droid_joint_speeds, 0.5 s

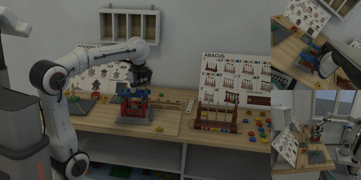R joints 14 -14 107 4 72 -61, 516 -10 160, -6 3 -100, 93 36 -5, 3, tips 24 47 155, 26 80 157, 9 64 89, -14 61 80, -31 60 73. Torso joints 185. Base. Camera -636 -694 751, 79 46 -39, 51 -86 1

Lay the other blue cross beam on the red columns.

[0.00, 0.00, 0.05, 0.03, -0.06, 0.00, 1.00, 0.000, 0.000, 0.000, 0.000, 0.000, 0.000, 0.000, 0.000, 0.000, 0.000, 0.000, 0.000, 0.000, 0.000, 0.000, 0.000, 0.000, 0.000, 0.000]
